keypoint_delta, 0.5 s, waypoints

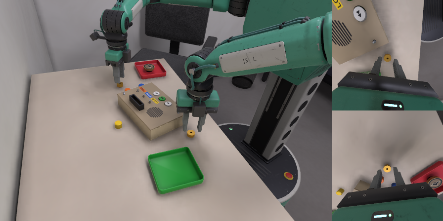R -151 464 753, 0 100 -1, 21 1 98, 34. L 108 466 495, 0 100 0, 100 0 3, 34. Base. Camera 506, 4 63 77, 100 -6 0

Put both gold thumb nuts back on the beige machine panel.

R501527498499499500499499500 L500526500500500500500500499 B500500500
